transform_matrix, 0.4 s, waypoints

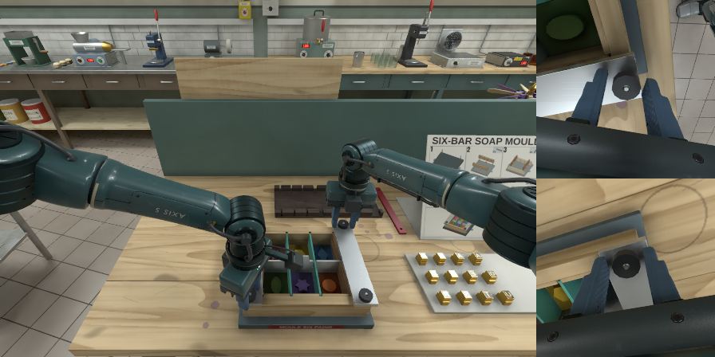R 605 -200 96, 0 0 -100, -7 -100 0, 36. L 408 37 94, 0 0 -100, -90 44 0, 36. Base. Head 0 36. Camera 117 0 594, 81 0 -59, 0 -100 0
right matrix: 0.998 -0.069 -0.002 0.605 -0.069 -0.998 0.000 -0.200 -0.002 0.000 -1.000 0.096; gripper: 0.036
left matrix: -0.444 -0.896 -0.003 0.408 -0.896 0.444 0.002 0.037 0.000 0.004 -1.000 0.094; gripper: 0.036
base: 0.000 0.000 0.000
head: -0.002 0.628

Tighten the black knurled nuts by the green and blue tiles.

right matrix: 0.685 0.729 -0.003 0.605 0.729 -0.685 0.000 -0.199 -0.002 -0.002 -1.000 0.095
left matrix: 0.416 -0.909 0.004 0.408 -0.909 -0.416 0.001 0.037 0.001 -0.004 -1.000 0.094
